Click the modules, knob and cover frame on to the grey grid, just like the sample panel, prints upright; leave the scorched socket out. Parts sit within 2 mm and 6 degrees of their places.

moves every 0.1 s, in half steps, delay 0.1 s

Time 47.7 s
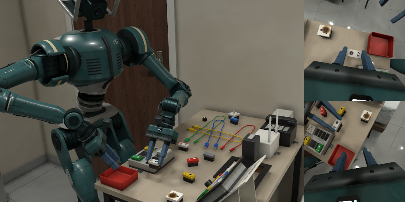C519 R466643510557582504507500400050e366567499 L496650531466579450418501557044e531619630

L479504590500498503500
L485508568
L489512543
L494512519
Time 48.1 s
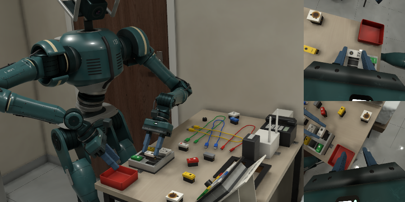C519 R466643510557582504507500400050e366567499 L493651545465579449417500556044e532621644

L499510506
L500506500
hold
hold
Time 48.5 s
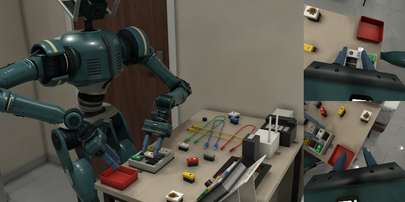C519 R466643510557582504507500400050e366567499 L492653546465579449417500557044e532621645

hold
hold
hold
hold
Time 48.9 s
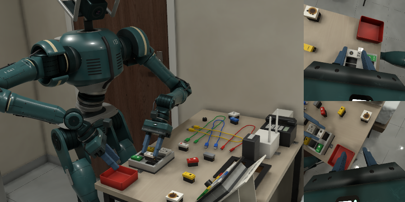C519 R466643510557582504507500400050e366567499 L492653546465579449417500557044e532621645

L500508500500498500500
L498516501
L498522501
L500522500
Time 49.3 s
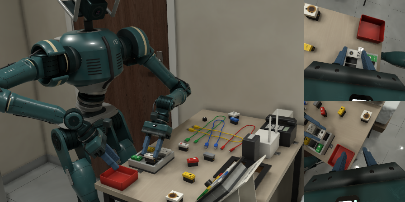C519 R466643510557582504507500400050e366567499 L492655546466579449417500556044e531622646

L500522500
L500520500
L500512500
hold
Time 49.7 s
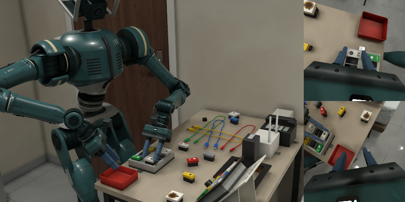C519 R466643510557582504507500400050e366567499 L492658546466579449417500556044e530622646

hold
hold
L500516500
L500528503e486510505
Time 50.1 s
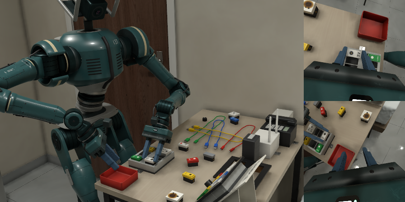C519 R466643510557582504507500400050e366567499 L492659546466579449417500556044e530623646

L501536504
L502546506
L502542506
L502538506
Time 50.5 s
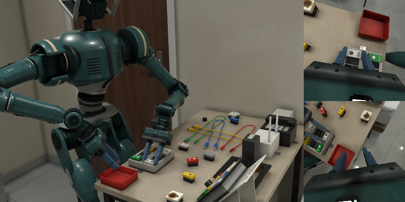C519 R466643510558582504507500400050e366566498 L492661546465577447417501556044e529624648

hold
L502536506
L501526504
L500516503
